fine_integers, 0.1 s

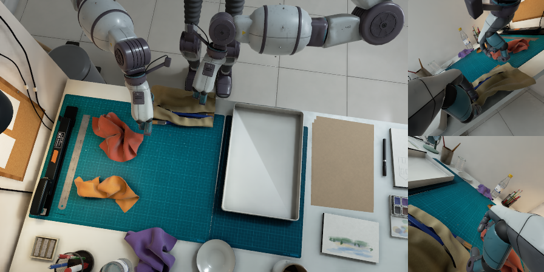R 590 -150 50, 1 0 -100, 99 12 1, 27, tips 24 26 134, 24 92 136, 8 55 93. L 466 12 47, 3 -7 -100, -99 11 -3, 0, tips 22 -50 151, 29 -69 154, 6 -69 153. Base. Camera 924 78 1038, -29 -3 -96, -14 99 1
59011,-15005,4953,20751,23529,66,2737,2419,2559,13357,2437,9207,13561,814,5466,9320,46619,1177,4694,20776,-23219,1057,0,2155,-5024,15119,2941,-6927,15354,592,-6944,15337,0,0,0

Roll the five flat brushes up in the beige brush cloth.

59012,-15000,4667,20752,23527,71,2449,2392,2658,13326,2539,8766,13540,813,5464,9306,46606,1180,4699,20773,-23220,1056,0,2292,-5548,14938,2993,-6469,15221,594,-6875,15314,9,15,0
